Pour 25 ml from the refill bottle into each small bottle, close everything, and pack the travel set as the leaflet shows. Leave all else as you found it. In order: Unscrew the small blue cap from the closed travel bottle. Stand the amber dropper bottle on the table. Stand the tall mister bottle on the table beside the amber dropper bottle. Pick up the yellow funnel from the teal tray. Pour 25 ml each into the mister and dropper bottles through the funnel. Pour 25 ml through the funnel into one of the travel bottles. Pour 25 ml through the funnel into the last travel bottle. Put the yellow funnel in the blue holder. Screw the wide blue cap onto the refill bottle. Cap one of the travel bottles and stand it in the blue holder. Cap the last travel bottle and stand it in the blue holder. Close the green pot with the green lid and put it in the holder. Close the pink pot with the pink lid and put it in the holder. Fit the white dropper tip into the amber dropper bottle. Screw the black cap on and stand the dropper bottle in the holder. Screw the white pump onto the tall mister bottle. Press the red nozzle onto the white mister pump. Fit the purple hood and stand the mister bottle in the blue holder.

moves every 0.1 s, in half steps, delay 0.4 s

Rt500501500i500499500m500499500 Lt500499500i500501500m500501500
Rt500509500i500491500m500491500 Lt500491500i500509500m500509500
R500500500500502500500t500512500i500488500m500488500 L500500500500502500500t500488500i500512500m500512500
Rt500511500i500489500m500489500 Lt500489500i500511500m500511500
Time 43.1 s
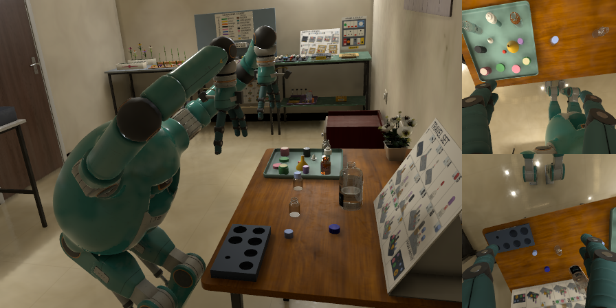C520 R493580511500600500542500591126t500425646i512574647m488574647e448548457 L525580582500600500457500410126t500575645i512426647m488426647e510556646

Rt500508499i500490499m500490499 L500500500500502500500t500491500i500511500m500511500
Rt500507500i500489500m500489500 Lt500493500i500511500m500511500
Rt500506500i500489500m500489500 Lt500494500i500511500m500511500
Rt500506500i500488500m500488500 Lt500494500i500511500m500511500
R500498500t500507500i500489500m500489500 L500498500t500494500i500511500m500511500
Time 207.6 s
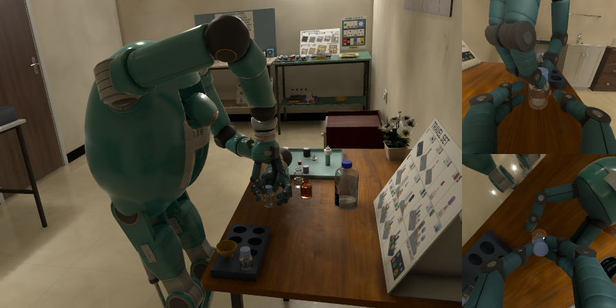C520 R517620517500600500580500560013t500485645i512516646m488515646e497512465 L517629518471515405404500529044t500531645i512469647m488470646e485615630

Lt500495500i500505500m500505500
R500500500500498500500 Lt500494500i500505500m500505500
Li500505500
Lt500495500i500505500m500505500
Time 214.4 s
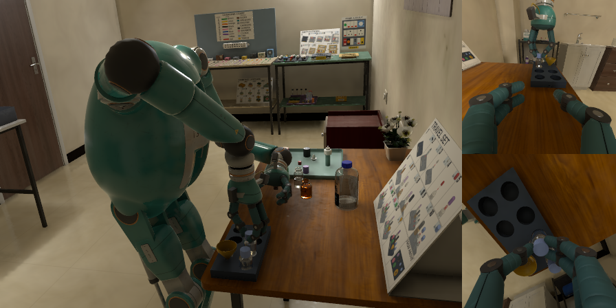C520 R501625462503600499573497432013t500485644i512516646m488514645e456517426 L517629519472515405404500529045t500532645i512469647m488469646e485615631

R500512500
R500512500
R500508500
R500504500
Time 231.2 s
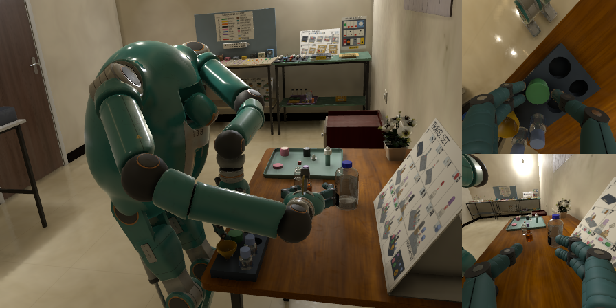C520 R542606477532515593595500467051t500466645i512534647m488533646e453571430 L491632478497600499589503545043t500530645i512470646m488470647e509567552

L523472572502486500500
L529492589502482502500t500500501e563514575
L532504597502480502500
L532508601502482500500
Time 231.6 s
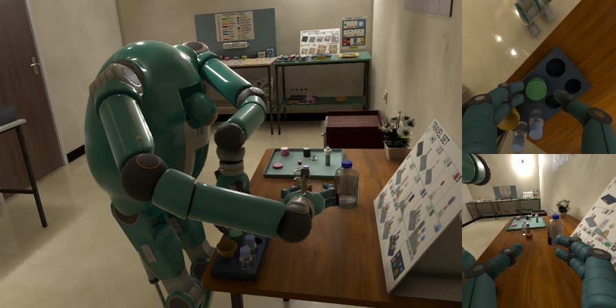C520 R542606477532515593595500467051t500466645i512534647m488533646e453570430 L492628479497600499589503545047t500533645i512468646m488468647e512566554

L530510601502482500500
L530510601502480500500
L532510599502480500500
L532510599502480502500
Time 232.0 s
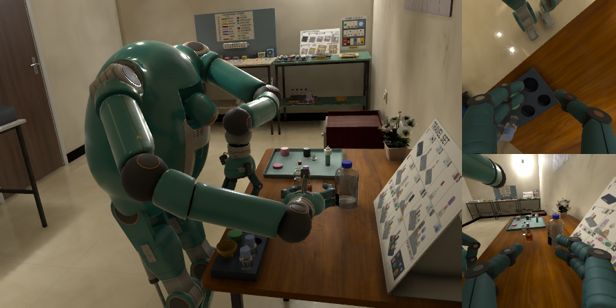C520 R542606477532515593595500467051t500466645i512534647m488533646e453571430 L497623496498600498583503556048t500533645i512468646m488468647e525569569

L532508599502480502500
L532508601502482500500
L532510601502482500500
L532510599502480500500
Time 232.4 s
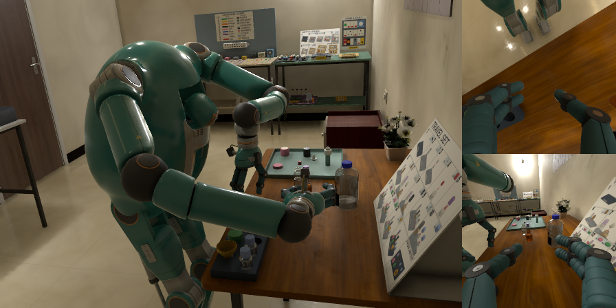C520 R542606477532515593595500467051t500466645i512534647m488533646e453571430 L505625521499600498573502568047t500533646i512468646m488468647e534573591

L532508599502480500500
L532508599502482500500
L532510601502482500500
L532510601502480500500
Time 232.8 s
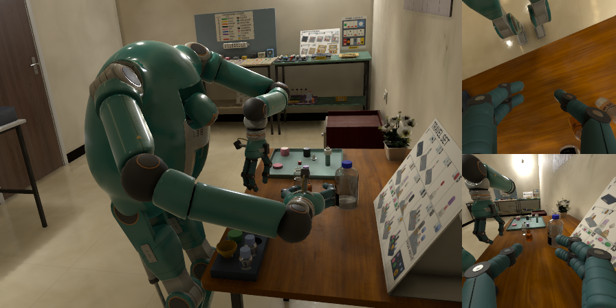C520 R542606477532515593595500467051t500466645i512534647m488533646e453571430 L512627543499600499562502578047t500533646i512468646m488468647e537574614

L532508601502480500500
L530508601500482500500
L532510601500480498500
L532510599502480498500
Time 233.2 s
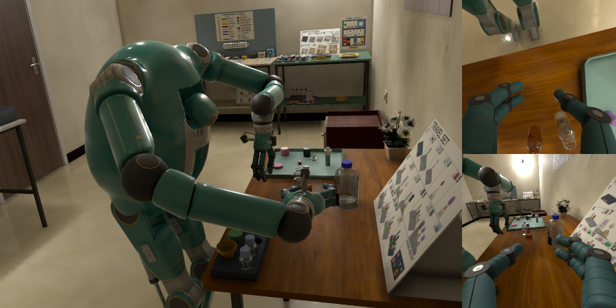C520 R542606477532515593595500467051t500466645i512534647m488533646e453571430 L519629565499600499550501587047t500533646i512468646m488468647e533571639

L532512595502482500500
L529514587500484500500
L520512566500488500500
L513508543500492500500
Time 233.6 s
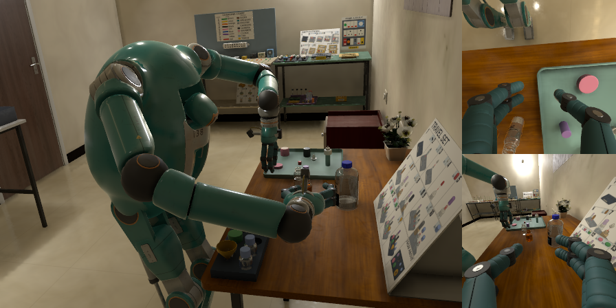C520 R542606477532515593595500467051t500466645i512534647m488533646e453571430 L526631587500600499536501593047t500533646i512468646m488468647e524562661

L508504519
hold
hold
hold
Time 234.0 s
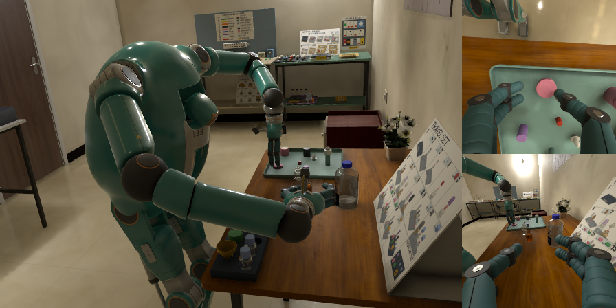C520 R542606477532515593595500467051t500466645i512534647m488533646e453571430 L531634605500600500525500597047t500533646i512468646m488468647e515552674

L500512500t500497499i500501500m500502499
L500522500t500494499i500503500m500504499
L500524500t500498499i500501500m500501500
L500518500t500501500
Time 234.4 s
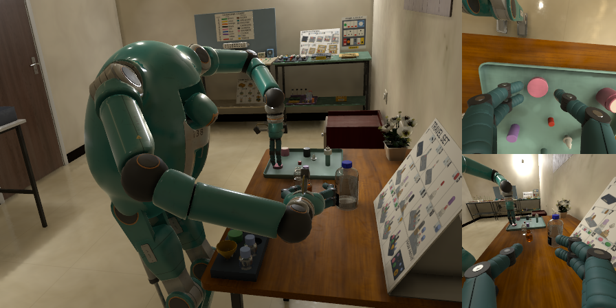C520 R542606477532515593595500467051t500466645i512534647m488533646e453571430 L532634608500600500523500597047t500533646i512468646m488468647e514550676

L498510500
hold
hold
L500502500
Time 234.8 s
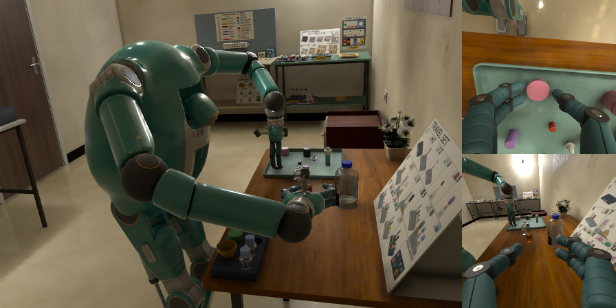C520 R542606477532515593595500467051t500466645i512534647m488533646e453571430 L532638608500600500523501597042t500529645i512470646m488470646e514553675

L500504500
hold
Li500500501
hold
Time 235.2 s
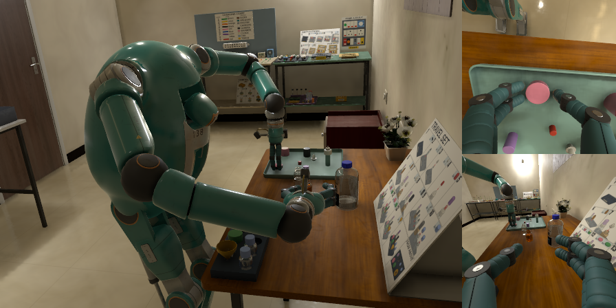C520 R542606477532515593595500467051t500466645i512534647m488533646e453571430 L532639608500600500523501597044t500531645i512470646m488470646e514553675

Lm500500501
Lt500497501i500503501m500504501
L500504502502500500500t500496500i500505500m500505500
L500504502502502500500t500495500m500505500
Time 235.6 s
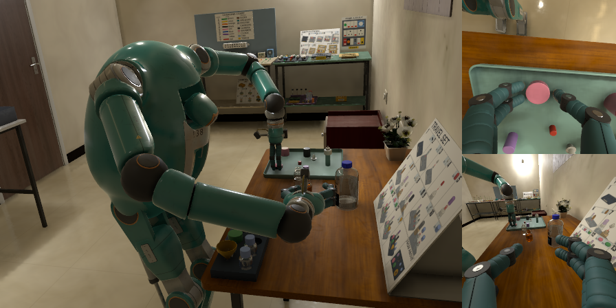C520 R542606477532515593595500467051t500466645i512534647m488533646e453571430 L532639607500600499523501597044t500531645i512470646m488470646e514553675

L500504502502500500500t500495500i500505500m500506500
Lt500495500i500505500m500505500
Lt500495500i500505500m500505500
Lt500500499i500505500m500501500
